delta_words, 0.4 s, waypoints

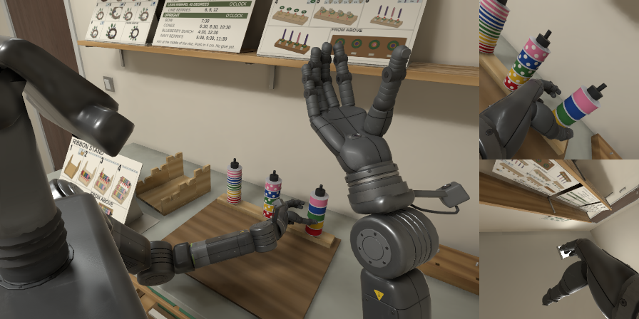R 148 31 361, -10 -99 2, -27 5 96, 96, tips 15 -12 123, 21 106 124, 4 106 125, -13 107 122, -28 104 102. L 239 572 782, 94 21 26, 26 0 -96, 80, tips 15 1 124, 24 -94 125, 6 -94 125, -10 -40 66, -21 -39 60. Base. Camera 692, 1 43 90, 100 -2 0

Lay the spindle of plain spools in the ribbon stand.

R tipaway 0t500500500i500500500r500500500l500500500 L left 1 away 2 open 1t500500500i500500500m500500500r500500500l500500500
